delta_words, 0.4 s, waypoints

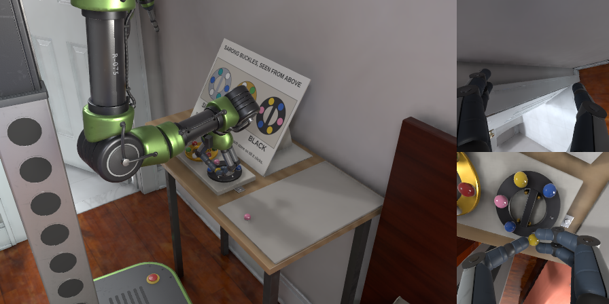R -34 707 995, 0 100 0, 85 0 -53, 9, tips 0 -14 129, 12 12 131, -12 11 130. L -303 490 1813, 9 66 75, 16 73 -66, 126, tips 0 75 145, 12 -74 147, -12 -74 147. Base. Camera 749, 0 54 84, 100 1 0

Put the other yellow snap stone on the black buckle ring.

R left 1 down 16 away 1 close 3t500502499i500498499m500500499 L right 0 tipaway 0 B500500500
